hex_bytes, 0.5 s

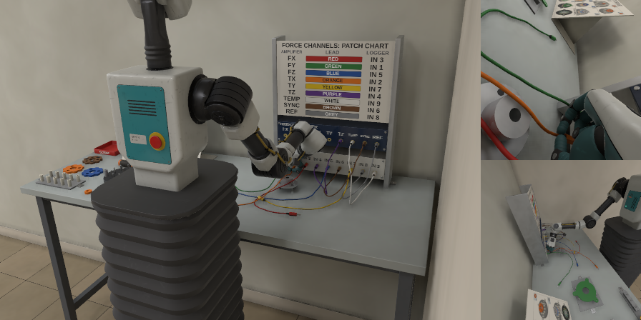R 181 698 1632, 12 92 38, -78 -15 61, 0, tips 17 38 106, 20 53 109, 7 45 65, -10 43 57, -21 41 52. Base. Camera 736, -2 36 93, 100 5 0

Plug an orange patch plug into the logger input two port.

7CA81A75C7836CE70EFFD80782A7EB8057E67E98008007E38027FF7F47FA8007F2800800800
